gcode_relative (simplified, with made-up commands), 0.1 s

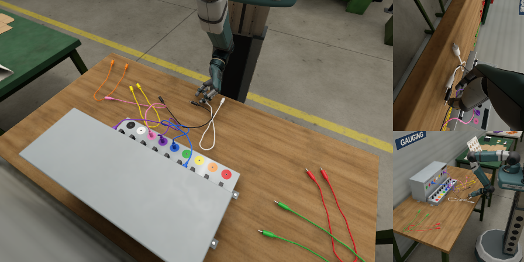R 393 -54 850, 56 -61 -56, 73 68 0, 15, tips 16 26 125, 15 68 126, 7 44 74. Camera 929 135 1447, -51 -20 -83, -35 94 -1

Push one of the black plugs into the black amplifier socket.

G91 G1 X0.4 Y-0.3 Z9.3 A0.0 B0.0 C0.0 S12.3
